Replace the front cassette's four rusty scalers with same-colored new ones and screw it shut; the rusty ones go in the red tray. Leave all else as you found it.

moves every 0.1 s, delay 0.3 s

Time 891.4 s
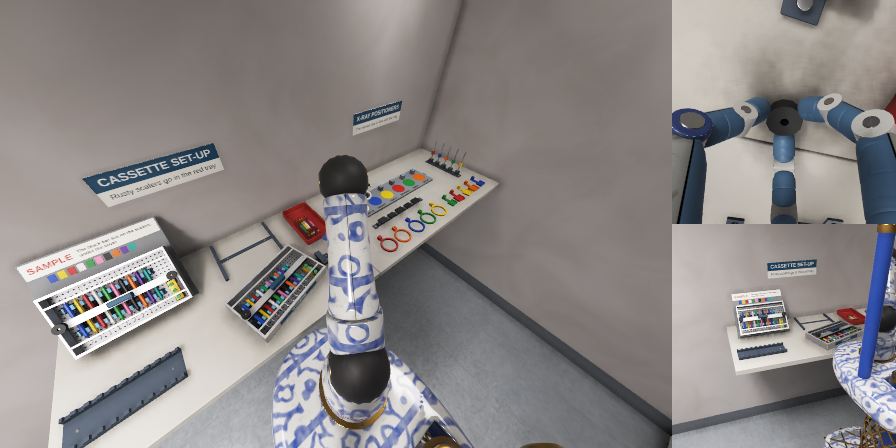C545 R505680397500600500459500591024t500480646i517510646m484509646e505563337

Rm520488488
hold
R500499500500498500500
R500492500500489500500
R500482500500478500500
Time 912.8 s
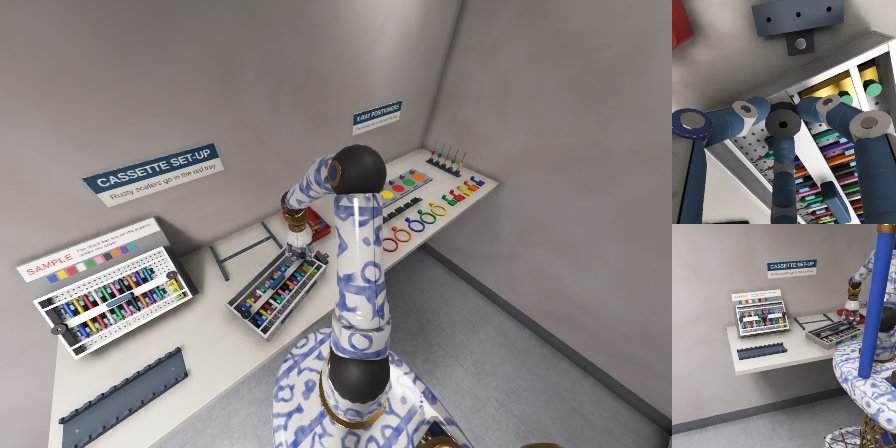C545 R471670374500600500499500400025t500479647i517510647m482510647e510554328

R499499500500545500500
R499499500500556500500m520488488
R500499500500558500500m519488488
R500499500500559500500
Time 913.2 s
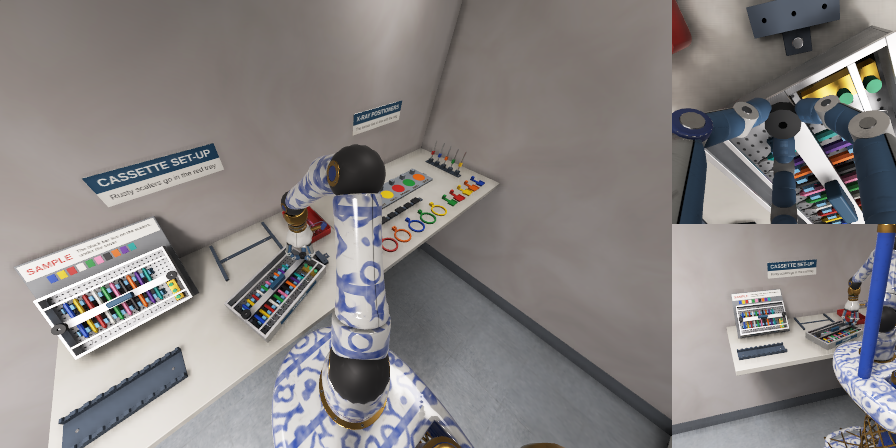C545 R470670374500600500486500401022t500481646i516509646m484510646e509553327

R500499500500558500500
R500499500500558500500
R500499500500558500500
R500499500500559500500i478490487m518487488
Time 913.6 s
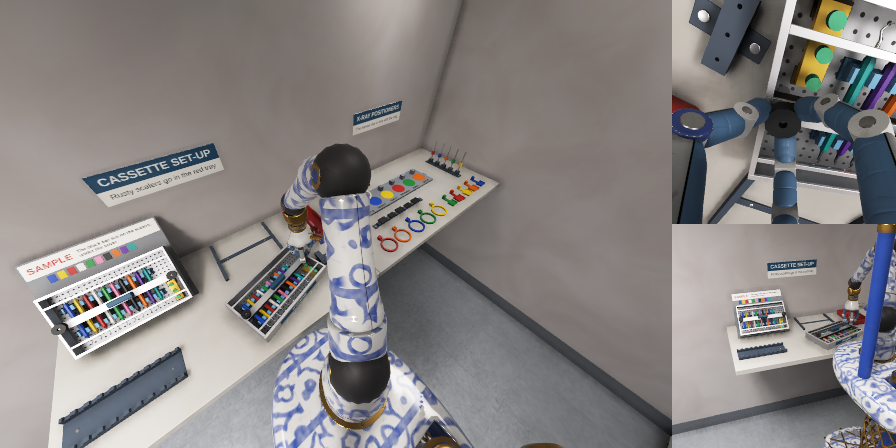C545 R470670374500600500418500443021t500481646i516508646m485510646e503552324

R500499500500559500500
R500499500501558500500
R500499500501558500500
R500499500500558500500
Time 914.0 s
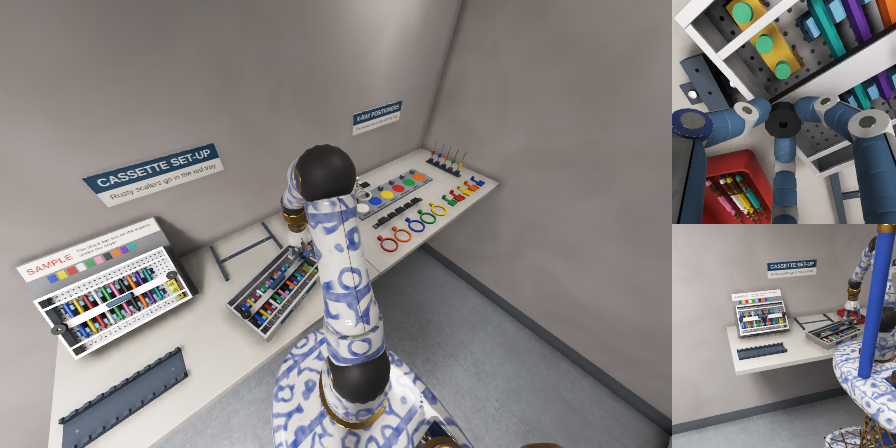C545 R470670374500600500403500524021t500481646i516508646m485510646e496551322

R500499501500558501500
R500499501500558501500
R500499500500558500500
R500499501500558500500
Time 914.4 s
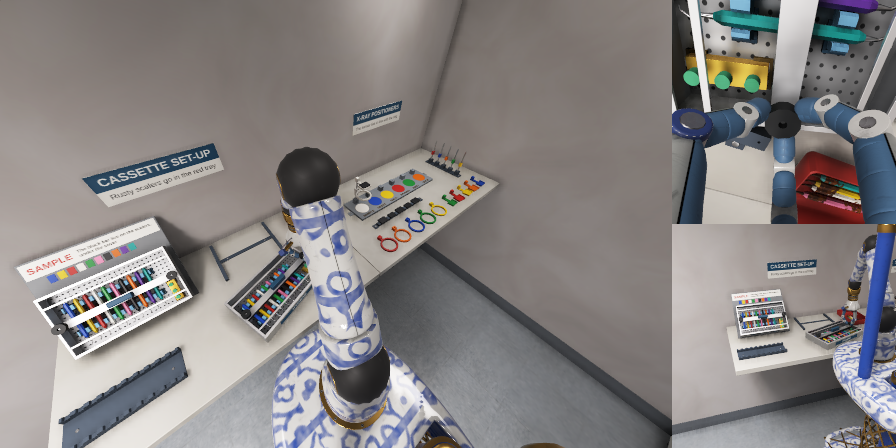C545 R470670374500600500454500589021t500481646i516509646m484509646e490551319

R500499501501558500500
R500499500501559500500
R500499500500559500500
R500499500500558500500
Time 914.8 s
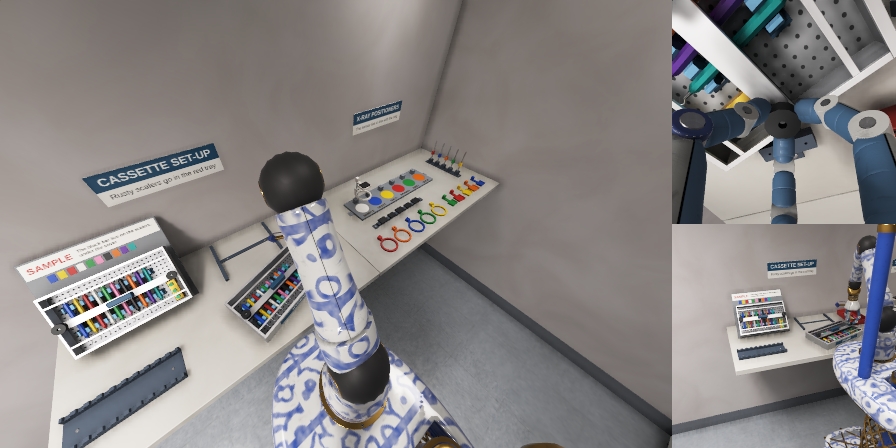C545 R470670374500600499535501593021t500480646i515509646m484509646e484552317

R500498500501558500500
R501498500501558500500
R501499500500558500500
R501499500500558500500
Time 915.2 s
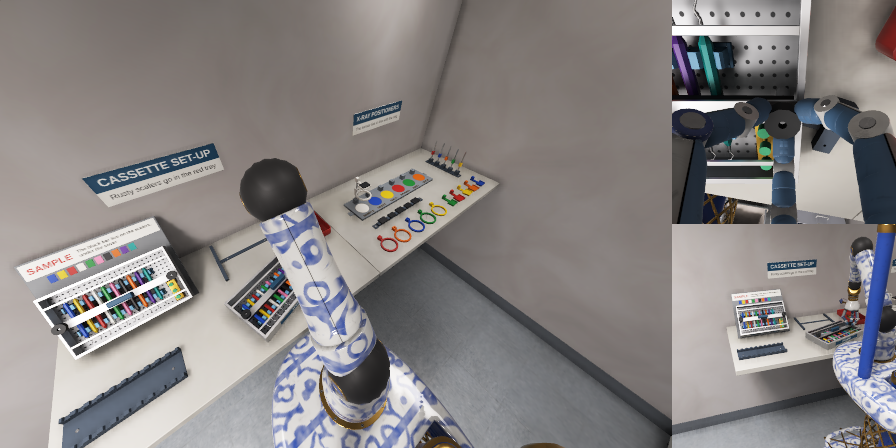C545 R470670374500600499594500535022t500481646i515509646m484509646e477553315

R500498500501554500500t500513494i485491491m515490491
R500498500501534500500t500504499i495497498m505497498
R500498500500508500500t500499500i501500500m499500500
R500499500500477500500t500499500i501501500m499500500
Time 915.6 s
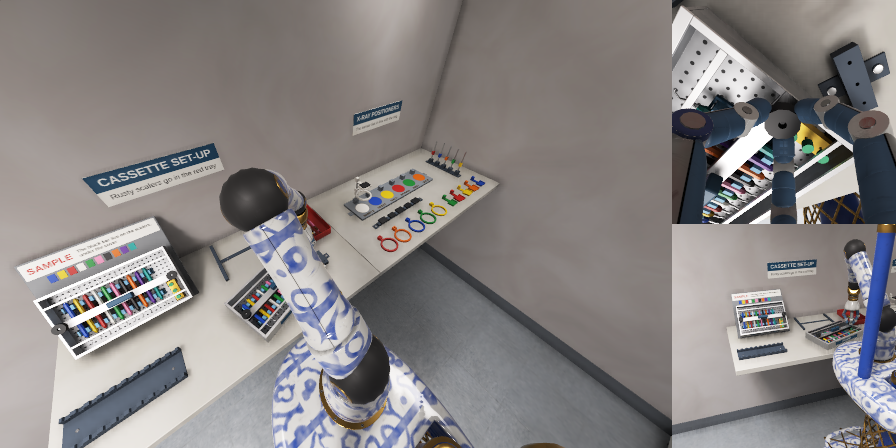C545 R471670374500600500588500453022t500481646i515509646m484509646e470555312

R500499500500454500500t500498499i501501499m499500499
R500499500500444499500t500498499i502500499m499501499
R500500500500442499500t500495500i505502500m497503500
R500500500499442499500i505503500m496503500
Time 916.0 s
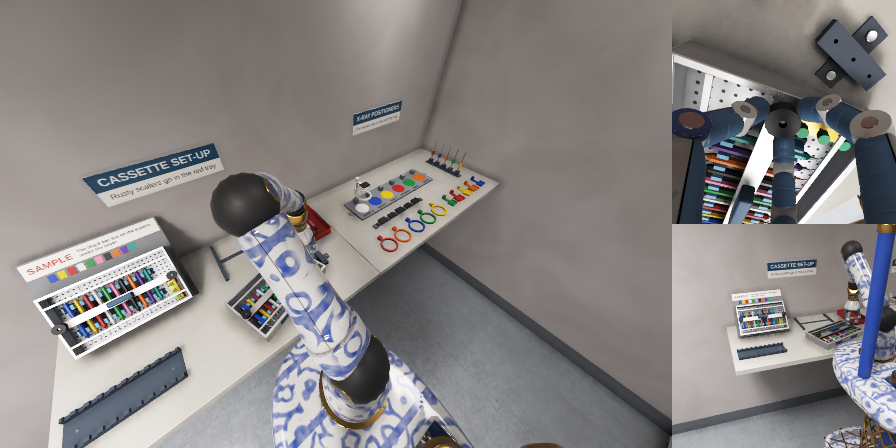C545 R470670374500600500579500439026t500479647i517510647m481510647e469556311

R501500500499442500500m497502501
R500500500500442500500
R500500499500442500500
R500500499500442500500
